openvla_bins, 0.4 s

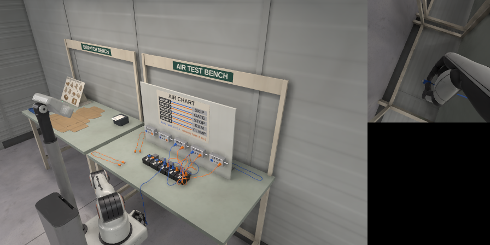R -276 748 1898, 92 24 31, -17 -45 88, 0, tips 25 49 155, 26 78 158, 10 64 89, -14 60 80, -31 59 73. Base. Camera 2063, -2 -89 -46

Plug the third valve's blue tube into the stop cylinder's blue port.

122 121 117 128 128 128 0 129 136 123 130 120 123 128 128 128 128 128 128 128 128 128 128 128 128
